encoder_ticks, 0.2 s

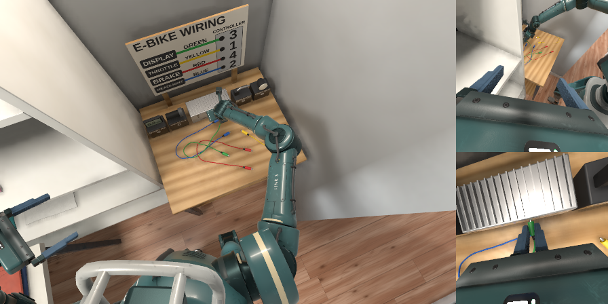R joints 84 35 -122 62 86 -35 -143, 636 -301 871, 42 1 -91, 0 -100 -1, 11. L joints 33 50 17 133 -71 97 -14, 334 212 1252, 34 -75 -56, -94 -33 -13, 110. Torso joints 481. Base. Camera 159 -171 1836, 29 -10 -95, -37 -93 -1
3006,2444,662,2757,3029,1647,423,11,2421,2614,2242,3561,1236,3153,1894,110,481,0,0,2048

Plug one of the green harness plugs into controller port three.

2995,2430,674,2723,3044,1652,397,0,2422,2614,2239,3558,1235,3153,1893,110,481,0,0,2048
